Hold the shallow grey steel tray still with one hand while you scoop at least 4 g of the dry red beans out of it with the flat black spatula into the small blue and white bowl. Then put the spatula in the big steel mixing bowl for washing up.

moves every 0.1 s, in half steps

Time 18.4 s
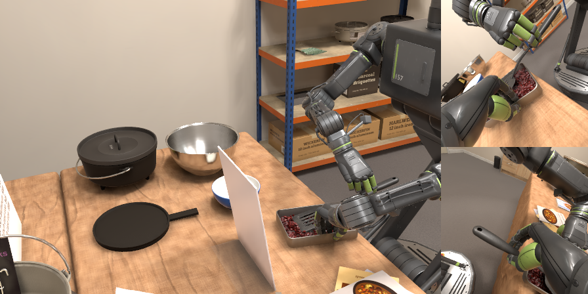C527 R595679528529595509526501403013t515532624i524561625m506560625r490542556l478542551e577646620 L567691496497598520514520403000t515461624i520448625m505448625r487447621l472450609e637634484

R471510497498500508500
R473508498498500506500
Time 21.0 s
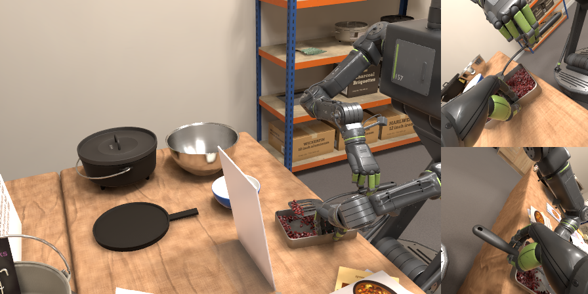C527 R593677527497600501526502403013t515532624i524560625m506560625r490543556l478542551e575644622 L567691496497598520514521403000t515460624i520448625m505448625r487447621l472451609e637633484

R501496504
hold
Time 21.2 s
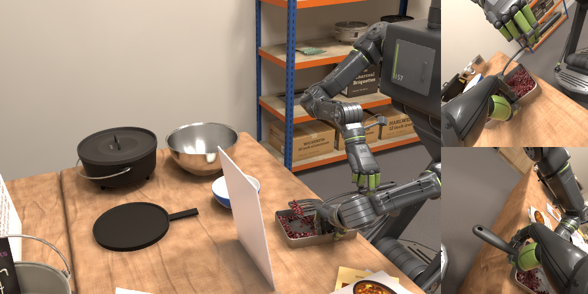C527 R593677527497600501526502403013t515532624i524560625m506560625r490543556l478542551e575644622 L567691496497598520514521403000t515460624i520448625m505448625r487447621l472451609e637633484

hold
R501498503
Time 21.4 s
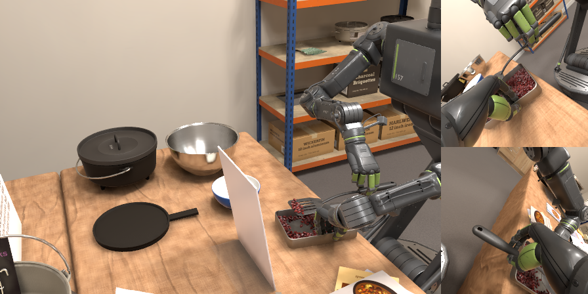C527 R593677527497600501526502403013t515532624i524560625m506560625r490543556l478542551e575644622 L567691496497598520514521403000t515460624i520448625m505448625r487447621l472451609e637633484

hold
R499498502
